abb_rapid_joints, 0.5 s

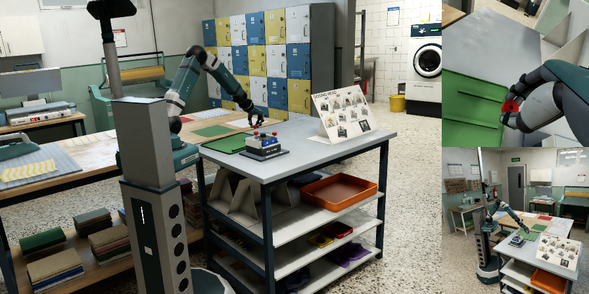R joints 8 29 108 3 28, 661 -60 119, 16 26 -95, 86 -51 0, 18, tips 15 30 124, 24 62 125, 7 63 126. Torso joints 641. Base. Camera -1038 -1169 624, 74 60 -29, 61 -79 -8
MoveAbsJ [8.5,28.9,107.5,2.9,27.8], vmax, fine, tool0;
g_MoveTo 17.6;
Set_thumb [15.3,30.0,124.4];
Set_index [23.7,61.7,125.1];
Set_middle [6.8,63.4,125.6];
Set_torso [641.3];
Set_base [0.0,0.0,0.0];

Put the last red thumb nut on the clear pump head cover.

MoveAbsJ [19.4,16.1,122.6,1.0,27.7], vmax, fine, tool0;
g_MoveTo 2.6;
Set_thumb [16.2,40.1,121.9];
Set_index [23.1,57.6,124.0];
Set_middle [6.5,57.4,123.5];
Set_base [-0.2,0.0,0.0];
